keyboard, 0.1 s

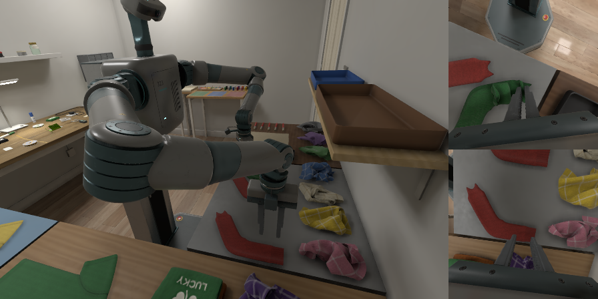R 109 517 456, 0 100 1, 96 0 -28, 38. L 78 602 991, 0 100 0, -27 0 96, 9. Camera 1377, -2 46 89, 100 5 0

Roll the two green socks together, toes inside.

L> d1 s2 x4
